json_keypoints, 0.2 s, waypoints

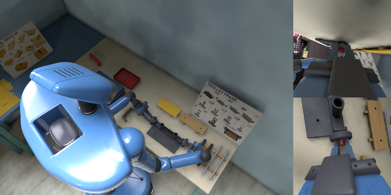R 483 -292 39, 14 62 -77, 93 18 31, 21. L 417 44 33, 16 -78 -61, 98 20 0, 26. Base. Camera -81 -536 1593, 33 40 -85, 77 -64 -1
{"right": {"points": [466.4, -366.0, 132.0, 463.7, -295.4, 32.9, 501.9, -288.0, 45.6]}, "left": {"points": [397.9, 137.0, 106.3, 439.4, 48.4, 33.0, 394.1, 39.1, 33.2]}, "base": [0.0, 0.0, 0.000]}

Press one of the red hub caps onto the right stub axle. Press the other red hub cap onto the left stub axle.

{"right": {"points": [466.8, -368.2, 132.4, 458.9, -299.5, 31.0, 507.4, -290.0, 47.0]}, "left": {"points": [397.3, 139.7, 107.1, 441.4, 51.8, 33.7, 390.6, 41.4, 34.0]}, "base": [0.0, 0.1, 0.000]}
